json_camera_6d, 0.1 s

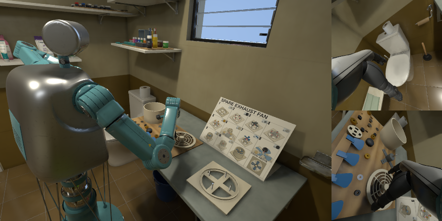R 47 122 991, 18 93 32, -9 -30 95, 72, tips 15 -12 123, 16 106 124, 6 44 74. L -559 -111 1297, -4 91 42, -28 40 -87, 96, tips 15 12 123, 21 -106 124, 4 -106 125. Base. Camera 627, 4 -91 -42
{"right": {"position": [0.047, 0.122, 0.991], "rotation": [-0.979, 0.201, -0.033, -0.094, -0.304, 0.948], "gripper": 0.072, "thumb": [0.015, -0.012, 0.123], "index": [0.016, 0.106, 0.124], "middle": [0.006, 0.044, 0.074]}, "left": {"position": [-0.559, -0.111, 1.297], "rotation": [0.959, 0.151, -0.239, -0.281, 0.396, -0.874], "gripper": 0.096, "thumb": [0.015, 0.012, 0.123], "index": [0.021, -0.106, 0.124], "middle": [0.004, -0.106, 0.125]}, "base": [0.000, 0.000, 0.000]}

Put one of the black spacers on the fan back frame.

{"right": {"position": [0.038, 0.133, 0.979], "rotation": [-0.944, 0.217, -0.247, -0.306, -0.303, 0.903], "gripper": 0.071, "thumb": [0.015, -0.012, 0.123], "index": [0.016, 0.106, 0.124], "middle": [0.006, 0.044, 0.074]}, "left": {"position": [-0.559, -0.111, 1.297], "rotation": [0.959, 0.151, -0.239, -0.280, 0.396, -0.874], "gripper": 0.096, "thumb": [0.015, 0.012, 0.123], "index": [0.021, -0.106, 0.124], "middle": [0.004, -0.106, 0.125]}, "base": [0.000, 0.000, 0.000]}
